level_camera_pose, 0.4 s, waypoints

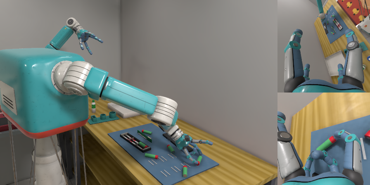R 287 586 969, 68 64 -35, -57 77 29, 67, tips 0 -98 106, 43 0 123, 0 -17 79, -43 0 123. L -292 112 1490, 66 57 -48, -70 25 -67, 126, tips 0 73 123, 73 0 123, 0 -73 123, -73 0 123. Camera 619, 0 27 96, 100 -1 0
R572647492568564465443577529067t500500500i500500500m500500500r500500500 L427528622566557452430525433126t500500500i500500500m500500500r500500500

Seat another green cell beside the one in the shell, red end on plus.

R572648492568564465443577529066t500499499i501500500
